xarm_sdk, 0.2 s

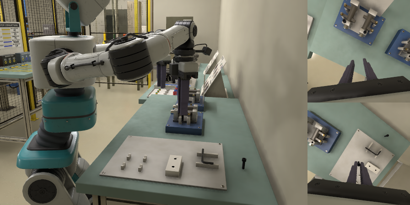R 434 -254 1009, 0 -2 -100, 7 -100 2, 12. L 471 294 975, 0 0 -100, 24 -97 0, 34. Base. Camera 194 -1075 1282, 16 95 -28, 99 -17 0
right.set_servo_cartesian([434.4, -253.8, 1008.7, 179.0, -0.1, 4.0])
right.set_gripper_position(77)
left.set_servo_cartesian([470.8, 294.3, 975.5, -179.9, 0.0, 13.8])
left.set_gripper_position(227)
base.move(0.0, 0.0, 0.0)

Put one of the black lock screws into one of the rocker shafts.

right.set_servo_cartesian([444.2, -194.8, 1016.7, 179.5, 0.0, 14.5])
right.set_gripper_position(0)
left.set_servo_cartesian([470.8, 294.4, 975.3, -179.9, 0.0, 13.8])
